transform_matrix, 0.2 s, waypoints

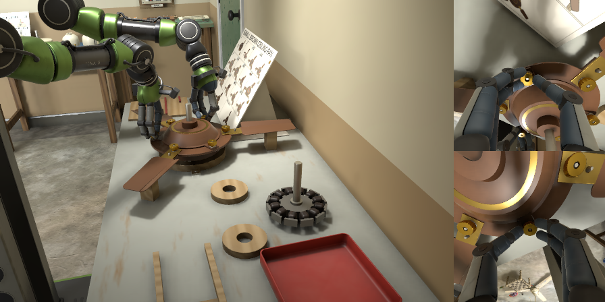R 331 36 87, -2 -6 -100, -44 -90 6, 18, tips 0 -18 144, 12 17 146, -12 18 146. L 488 106 87, -3 6 -100, 44 -90 -7, 10, tips 0 13 144, 12 -14 146, -12 -15 146. Base. Camera 312 -995 526, 19 87 -45, 97 -23 -4
right matrix: 0.898 -0.440 -0.025 0.331 -0.440 -0.896 -0.057 0.036 0.003 0.062 -0.998 0.087; gripper: 0.018; thumb: 0.000 -0.018 0.144; index: 0.012 0.017 0.146; middle: -0.012 0.018 0.146
left matrix: 0.897 0.441 -0.026 0.488 0.441 -0.895 0.062 0.106 0.004 -0.067 -0.998 0.087; gripper: 0.010; thumb: 0.000 0.013 0.144; index: 0.012 -0.014 0.146; middle: -0.012 -0.015 0.146
base: 0.000 0.000 0.000

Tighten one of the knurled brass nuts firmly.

right matrix: 0.989 0.145 0.007 0.330 0.145 -0.988 -0.059 0.037 -0.001 0.059 -0.998 0.092; gripper: 0.017; index: 0.012 0.016 0.145
left matrix: 0.988 -0.157 0.012 0.486 -0.157 -0.986 0.056 0.106 0.003 -0.057 -0.998 0.086; gripper: 0.000; thumb: 0.000 -0.016 0.126; index: 0.012 0.012 0.133; middle: -0.012 0.013 0.132
